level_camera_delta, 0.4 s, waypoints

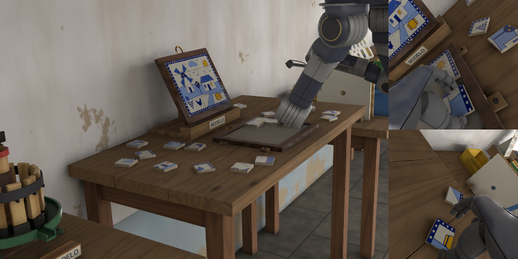R 469 477 2060, 0 100 1, 15 -1 99, 68, tips 15 5 124, 23 88 125, 6 89 125, -10 40 66, -21 39 60. L 343 496 1781, 0 100 0, 82 1 -57, 49, tips 15 -13 124, 24 -77 126, 6 -77 125, -10 -43 55, -22 -42 51. Base. Camera 522, -1 27 96, 100 5 0

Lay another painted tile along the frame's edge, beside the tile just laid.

R500500500500500500501t500500500i500500500r500500500l500500499 L502500503500500500485t501480497i499510498m500509498r500500500l501501500 B500500500
